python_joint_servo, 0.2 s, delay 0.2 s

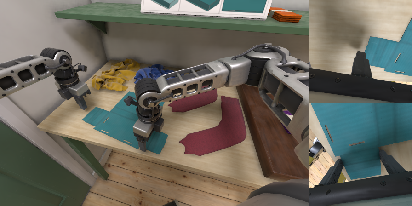R joints 83 33 -100 116 -101 80 38, 357 -87 12, 0 0 -100, 72 -69 0, 87. L joints 84 20 -91 58 -93 85 -4, 570 140 40, 0 0 -100, -68 -73 0, 0. Torso joints 353. Base. Head -19 45. Camera 117 -26 429, 68 -23 -70, -32 -95 0
right.servo_j([1.450, 0.577, -1.739, 2.021, -1.770, 1.401, 0.660])
right.gripper.move(0.087)
left.servo_j([1.463, 0.347, -1.580, 1.020, -1.630, 1.481, -0.076])
left.gripper.move(0.000)
torso.move(0.353)
base.move(0.000, 0.000, 0.000)
head.move(-0.323, 0.778)

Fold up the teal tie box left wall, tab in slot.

right.servo_j([1.450, 0.580, -1.740, 2.028, -1.771, 1.402, 0.660])
right.gripper.move(0.081)
head.move(-0.324, 0.777)
